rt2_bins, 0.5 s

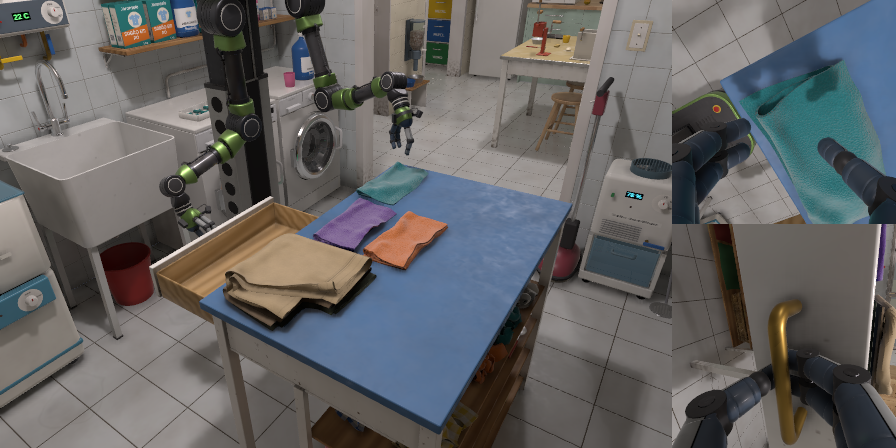R 209 -506 771, 91 0 -42, 42 0 91, 0, tips 0 -5 142, 12 0 143, -12 0 143. L 579 115 963, 0 0 -100, 85 -53 0, 57, tips 0 38 145, 12 -36 147, -12 -36 147. Base. Camera 1364 -1400 1638, -51 70 -51, 82 57 -3

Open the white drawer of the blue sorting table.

0 128 128 128 128 128 128 252 128 116 131 128 140 131 128 140 131 128 128 128 128 128 128 139 128 128 128 128 128 128 128 128 128 128 128 128
